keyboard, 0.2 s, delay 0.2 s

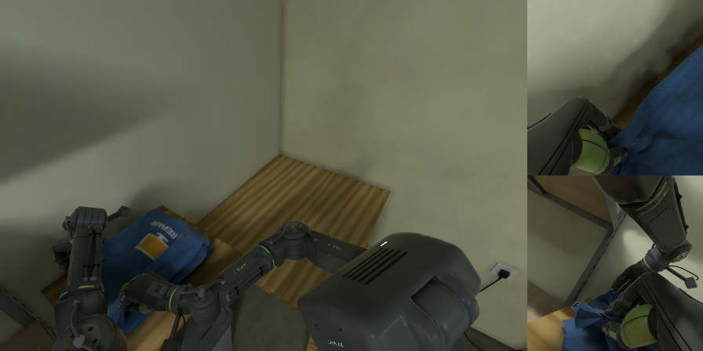R -361 633 312, -74 67 10, -64 -73 24, 2, tips 16 34 125, 21 51 126, 4 52 126, -12 48 122, -28 49 109. L -535 635 428, -12 96 -27, 87 -2 -49, 3, tips 16 -33 125, 23 -51 126, 6 -51 126, -12 -48 122, -27 -48 110. Base. Camera 1745, -1 60 80, 100 2 0

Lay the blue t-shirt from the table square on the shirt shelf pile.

R> d1 f6 x2 L> d1 f7 s1 x3
